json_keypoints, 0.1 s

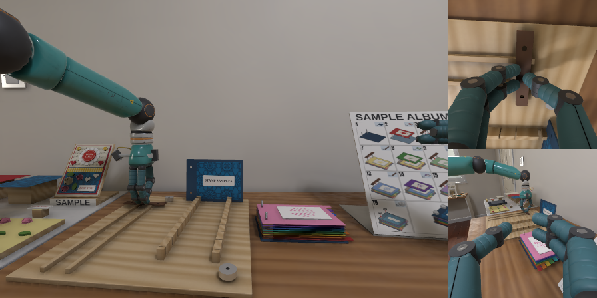R 633 -15 213, -21 98 0, 98 21 0, 25, tips 0 -22 145, 12 21 147, -12 21 147. L 527 575 35, 1 -1 -100, 87 49 1, 3, tips 0 9 146, 12 -10 147, -12 -10 147. Base. Head 36 4. Camera 172 53 214, 81 58 -8, 58 -81 0
{"right": {"points": [658.1, -132.6, 213.1, 610.5, -20.1, 213.2, 654.7, -10.5, 213.3], "thumb": [0.0, -21.8, 145.4], "index": [11.5, 20.5, 146.7], "middle": [-11.5, 20.5, 146.5]}, "left": {"points": [525.7, 575.4, 154.7, 536.8, 580.2, 34.8, 517.1, 569.0, 34.7], "thumb": [0.0, 9.4, 145.8], "index": [11.5, -10.4, 147.0], "middle": [-11.5, -10.1, 147.2]}, "base": [0.0, 0.0, 0.000], "head": [0.620, 0.077]}

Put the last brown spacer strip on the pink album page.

{"right": {"points": [658.3, -132.5, 212.8, 610.7, -20.0, 212.9, 655.0, -10.4, 213.1], "thumb": [0.0, -22.0, 145.4], "index": [11.5, 20.6, 146.7], "middle": [-11.5, 20.6, 146.5]}, "left": {"points": [526.6, 572.4, 163.9, 536.0, 577.2, 43.9, 518.5, 567.6, 43.8], "thumb": [0.0, -4.5, 138.8], "index": [11.5, 0.6, 142.0], "middle": [-11.5, 1.3, 142.6]}, "base": [0.0, -0.1, 0.000]}
